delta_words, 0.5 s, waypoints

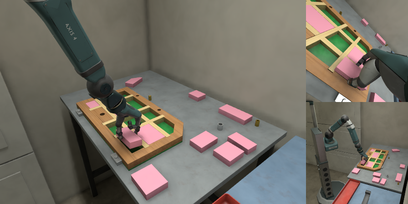R -109 460 611, -14 99 -8, 81 16 57, 29, tips 15 16 124, 15 75 125, 6 43 67. Base. Camera 524, -2 48 88, 100 5 0

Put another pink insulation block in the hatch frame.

R right 4 down 8 near 7 tipnear 1 close 14t500505500i501495499m500500500 B500500500
